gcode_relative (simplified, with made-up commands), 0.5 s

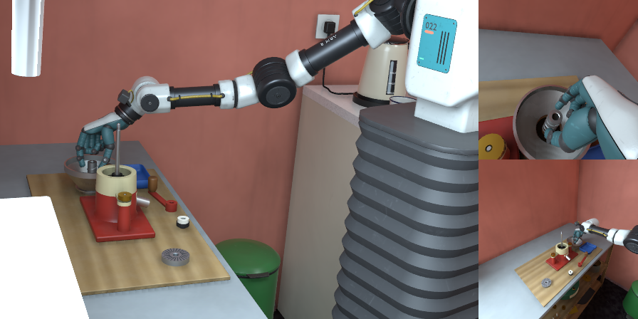R 563 -591 82, 27 23 -94, 66 -75 0, 21, tips 15 21 124, 15 72 125, 7 43 72, -10 41 62, -21 39 57. Base. Camera 1273 969 714, -56 -76 -33, -82 57 8

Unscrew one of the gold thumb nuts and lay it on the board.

G91 G1 X0.0 Y30.3 Z42.5 A-4.8 B6.0 C-6.8 S25.7
M100 (thumb) -0.5 -2.6 0.0
M100 (index) 0.3 3.3 0.0
M100 (middle) 0.0 0.1 0.9
M100 (ring) 0.1 -0.4 1.0
M100 (little) -0.6 0.5 1.2
